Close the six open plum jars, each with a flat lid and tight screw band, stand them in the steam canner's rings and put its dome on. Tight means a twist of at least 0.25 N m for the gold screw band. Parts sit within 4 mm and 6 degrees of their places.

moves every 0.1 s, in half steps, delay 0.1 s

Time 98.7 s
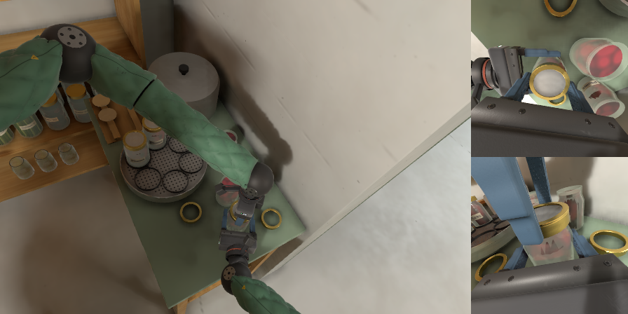C557 R544734348507517598600500493077e594647209 L544722343500600500528500596071e432616378

L496502499500590500500e509514494
L498500500500604500500
L498500500500608500500e509510494
L498500500500610498500e509508494
L498500500500612498500
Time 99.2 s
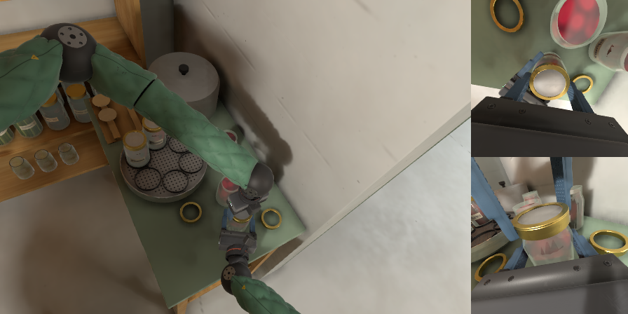C557 R544734348507518598600500493077e594647209 L543722342499600500592501538071e433616378

L498500500500612500500e513510492
L496500499500612500500
L498500498500612500500e509510494
L498500500500610498500
L498500500500608500500e509510494
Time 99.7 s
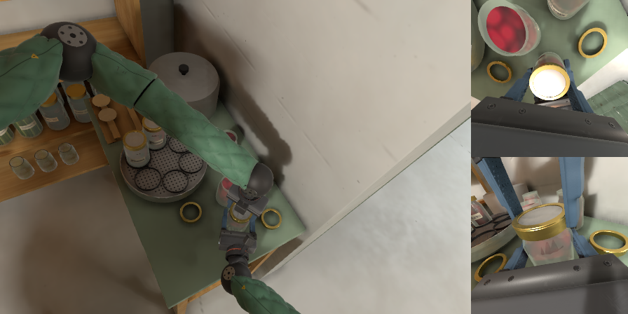C557 R544734348507517598600500493077e594647209 L543722342500600500580500439071e433615378

L498500500500600500500
L498500498500588500500e513510492
L498500498500570498500
L496500499500558498500
L494498499500540500500
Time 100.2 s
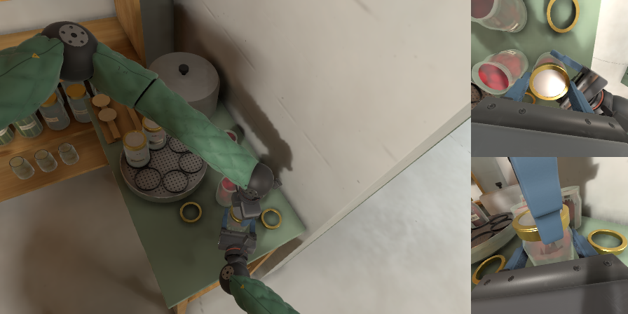C557 R544734348510517598599500489076e593647210 L544722342500600500515500401071e433614378

L496498499
L498498500500512500500
hold
R494496501500492500520
hold
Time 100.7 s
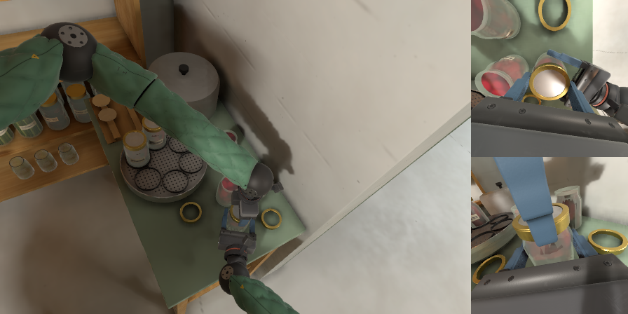C557 R544734347510517598599500490076e593647210 L544723342500600500504500400072e433615378

hold
hold
hold
L498480500502492500500e508496497
L498458500502484500500e504486499
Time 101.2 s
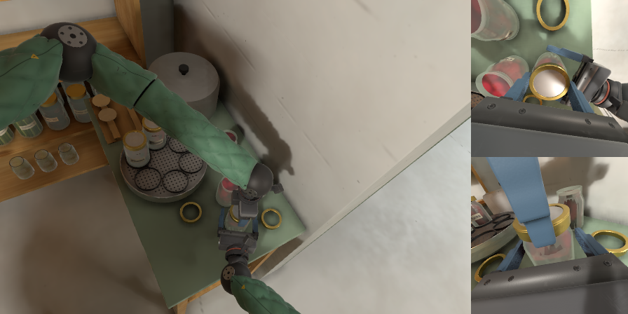C557 R544734348507517598600500493096e593647209 L543723342500600500501500400072e433615378

L498428498500474500500e500470500
Re494496511 L498404498500464498500e496456503
L497388496500458498500e494452503
L493388497500458500500e496454501
L483390507500458500500e485450505
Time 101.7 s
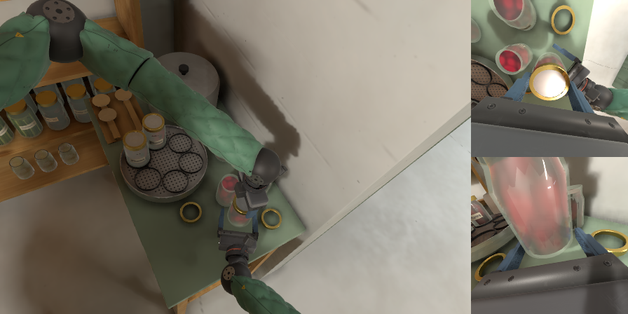C557 R544734348507518598600500493096e593646209 L543702342500600500532500405072e430604380

L466404514500456500500e465458512
L439432526500454500500e446464519
L412466534500454498500e427482526
L399490539500456500500e414500530
L397498541500456500500e415502526
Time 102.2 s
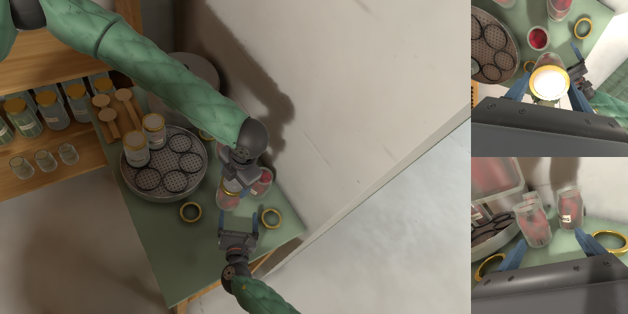C557 R544734348507518598600500493096e594647209 L529686348500600500567500426072e416591385

L397504539500456500500e414502522
L401504536500456500500e418502517
L401502538500456502500e413506516
L401500538500456500500e411510512
L397504539500454500500e408508509
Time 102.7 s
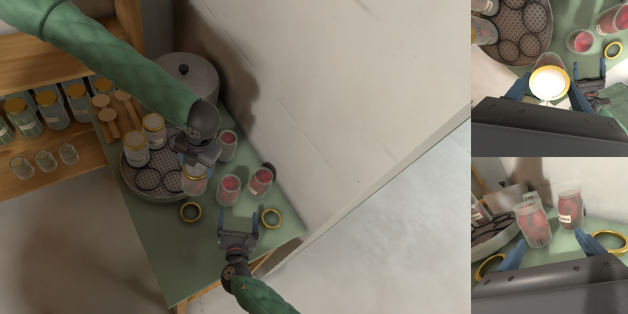C557 R544734348507518598600500493096e594647209 L503688359500600500591500459072e390589391

L397504539500456500500e410508505
L399502539500456500500e409514503
L403504536500458500500e411512498
L412512532500462500500e426518496
L425522526500468500500e441522495
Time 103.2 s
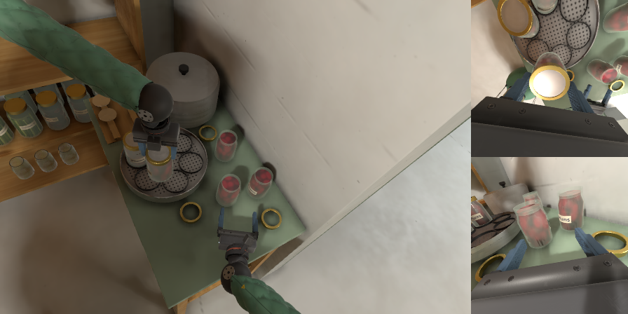C557 R543734348507518598600500493096e594647209 L474692371500600500600500503072e357592392

L450532518500482500500e467524497
L469546509e496530501
L488542502e515528504
L498528500e521518505
L499514496
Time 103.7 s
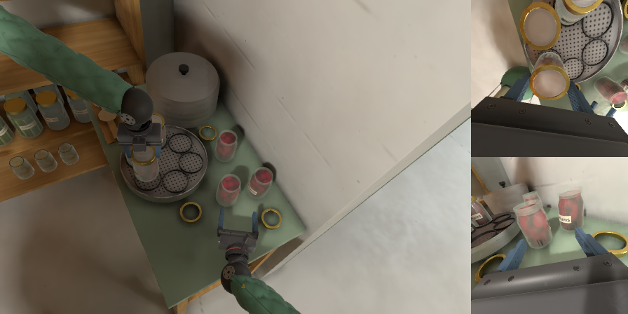C557 R544734348507518598600500493096e594647209 L466702374500600500599500510072e351596391

L499500496
hold
hold
hold
hold
hold
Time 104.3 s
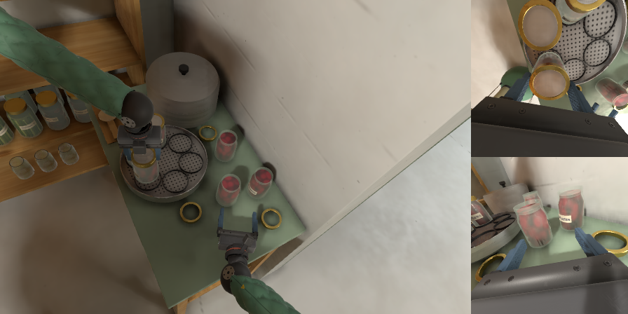C557 R543734348507518598600500493096e593646209 L466704374500600500599500510072e351597392

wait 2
R501496496 L501492496
hold
L501492496
R499498496
hold
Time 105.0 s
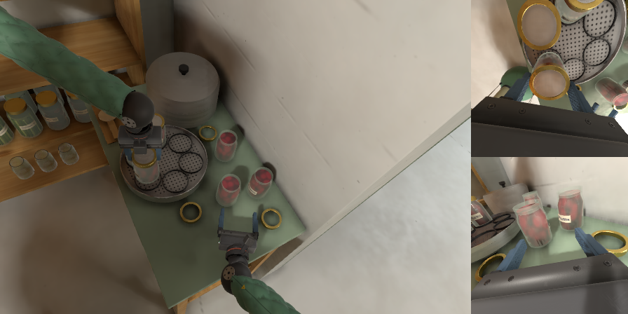C557 R544734348507518598600500493096e594646209 L467704374500600500599500510072e352597392

hold
L499498496
L499502496
L500504498
L500504498
L497506496
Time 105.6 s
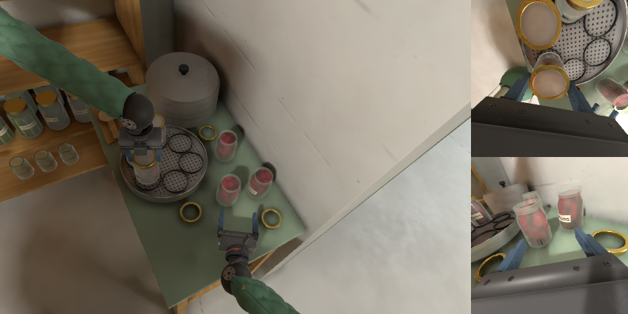C557 R544734347507518598600500493096e594646209 L467705374500600500599500510072e352598392

L497506496
L498506498
L500504498
L499504496
L499504496
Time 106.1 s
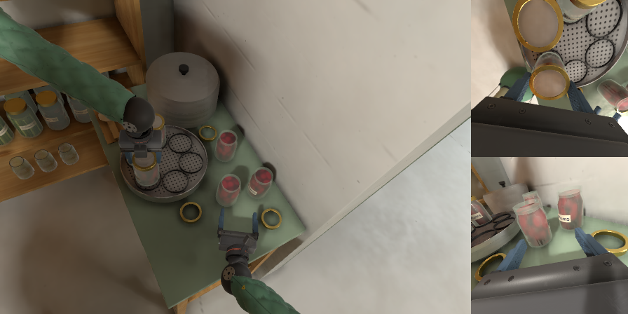C557 R544734347507518598600500493096e594646209 L466709374500600500599500510072e353600392

L500504498
L500504498
L499504496
L499504496
hold
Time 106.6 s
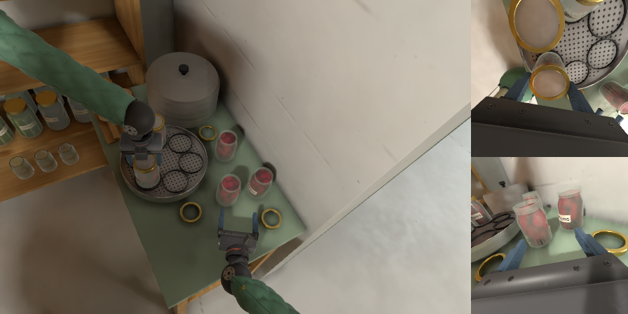C557 R544734347507518598600500493096e594646209 L466712374500600500599500510072e353602392

L500496498
hold
hold
L500498498500498500513
hold
hold
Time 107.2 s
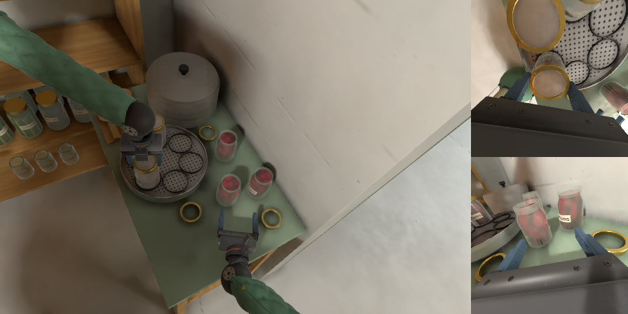C557 R544734347507518598600500493096e594646209 L467713374500600500599500511072e354602392

hold
R496494503502496500497 L497490496
R489488510502484500500 L497466496500494500500e506484499
R484482517500472500500e504488510 L495442505500488500500
R483478521500464500497e502480514 L483420521500484500500
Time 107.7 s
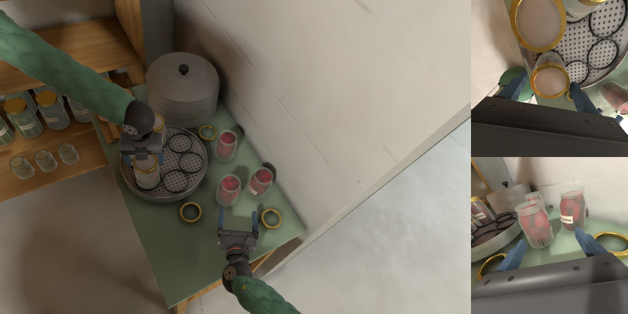C557 R543733349502517599600500498095e594646209 L466710374500600500599500513085e353600392

R483474523500462500500e499478520 L467426544502480500500
R482486515498468500500 L443470572500476502500
R487486510500478500500 L432508590500476502497
L427526597500476500500
L427530597500476500500e456522489
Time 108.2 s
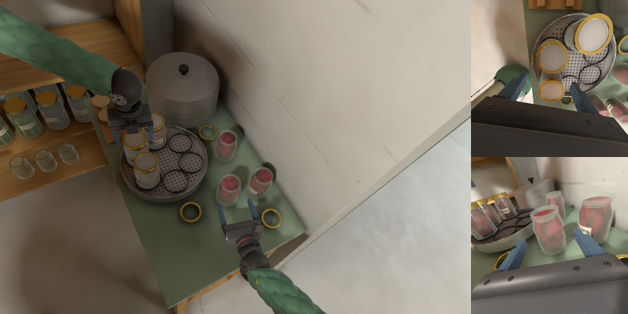C557 R539729354474517595596500526092e595641211 L456699389500600500595500531085e338596389

L429528597500476500500e462518490
L430526594502476500500e468520491
L430528594502476500500e479518493
L430530592502476502497e487518496
L429528597502474502500e491518497
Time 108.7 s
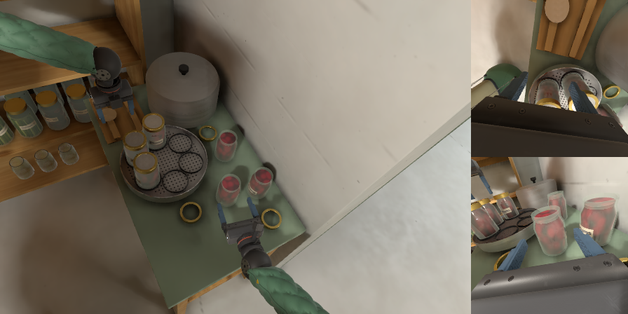C557 R539729354473517595596500528092e595641211 L437708415501600499586500552082e324601385

L432530592502476500500e498522500
L437534585502478500500e509524505
L448542567500482500500e520524509
R500498498 L468550542
L483552523
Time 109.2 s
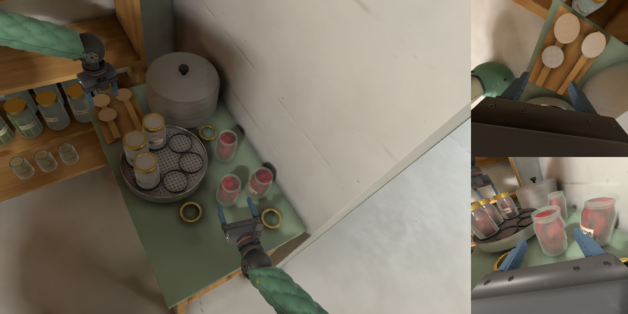C557 R539729354473517595596500528092e595641211 L420718439500600499573500569079e320605384

L493548507
L500532498
L499514496
hold
hold
